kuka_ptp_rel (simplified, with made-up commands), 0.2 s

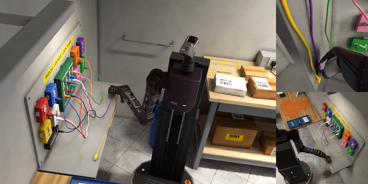R joints 3 1 128 110 0 -51 -65, -195 -507 867, -73 -12 -68, 15 -99 0, 12, tips 13 22 104, 13 57 105, 5 36 62, -8 34 56, -18 33 50. Torso joints 741. Base. Camera 1429 54 2152, -79 -18 -59, -28 96 8

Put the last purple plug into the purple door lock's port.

PTP_REL {A1 0.03, A2 -0.21, A3 -0.04, A4 -0.69, A5 0.04, A6 0.87, A7 0.08}
GRIP(12.5)
